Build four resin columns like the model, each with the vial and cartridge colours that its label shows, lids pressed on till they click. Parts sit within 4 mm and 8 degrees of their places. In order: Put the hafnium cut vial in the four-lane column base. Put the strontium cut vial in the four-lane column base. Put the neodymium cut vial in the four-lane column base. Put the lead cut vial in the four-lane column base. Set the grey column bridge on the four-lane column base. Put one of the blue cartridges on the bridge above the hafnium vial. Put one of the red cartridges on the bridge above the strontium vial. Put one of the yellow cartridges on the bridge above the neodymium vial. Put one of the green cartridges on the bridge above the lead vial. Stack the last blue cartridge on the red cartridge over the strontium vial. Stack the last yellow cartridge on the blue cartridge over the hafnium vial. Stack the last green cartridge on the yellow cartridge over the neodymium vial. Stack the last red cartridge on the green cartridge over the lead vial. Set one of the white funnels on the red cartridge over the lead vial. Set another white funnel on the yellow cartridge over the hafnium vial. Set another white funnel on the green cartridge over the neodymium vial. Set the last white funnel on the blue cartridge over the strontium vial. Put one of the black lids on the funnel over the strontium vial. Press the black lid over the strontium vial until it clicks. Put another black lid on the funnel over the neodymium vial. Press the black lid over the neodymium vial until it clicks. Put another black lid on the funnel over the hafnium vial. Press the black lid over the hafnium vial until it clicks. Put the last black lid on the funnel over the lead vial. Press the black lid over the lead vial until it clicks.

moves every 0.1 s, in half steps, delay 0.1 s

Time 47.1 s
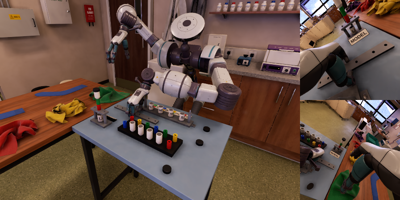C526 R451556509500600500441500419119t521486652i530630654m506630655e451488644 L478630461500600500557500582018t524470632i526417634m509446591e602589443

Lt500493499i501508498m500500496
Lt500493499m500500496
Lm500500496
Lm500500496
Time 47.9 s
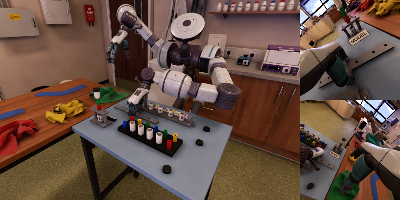C526 R451556509500600500441500419119t521486652i530630654m506630655e451488644 L478629461500600500557500582016t524468633i526417635m509446581e601589443

L501458502
L505442501t501493497m500499498
L513428499e504460495
L533422497e523454492
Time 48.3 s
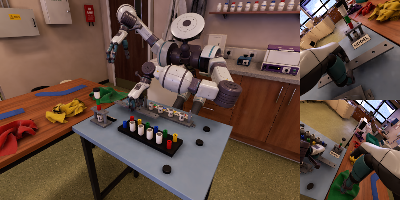C526 R451556509500600500441500419119t521486652i530630654m506630655e451488644 L479619461500600500557500582017t524468633i526417635m509444579e601585442

L555422496e541458491
L575432494e561470490
L590446492e583476492
L600466493e592484496
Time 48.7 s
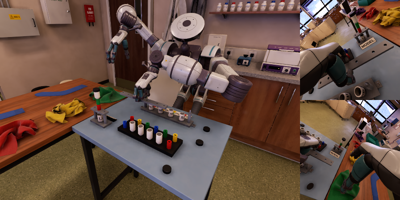C526 R451556509500600500441500419119t521486652i530630654m506630655e451489644 L492604460499600499557501582017t525468633i526417635m509444578e610577440

L604478493e597494500
L602494492e601498504
L595504492e600500510
L579516494499498498500e585506511
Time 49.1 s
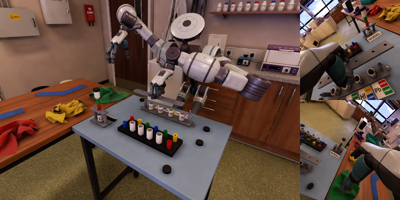C526 R451556509500600500441500419119t521486652i530630654m506630655e451489644 L514600459499600499557501582017t525468633i526417635m509444578e631575440

L560524496e566508511
L531522498
L509516499502500499500
L500510500
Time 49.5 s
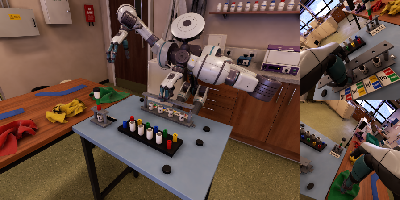C526 R451556509500600500441500419119t521486652i530630654m506630655e451488644 L525604458499600498556502583017t525468633i526417635m509444578e646576442

hold
hold
hold
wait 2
L502504499503502498500
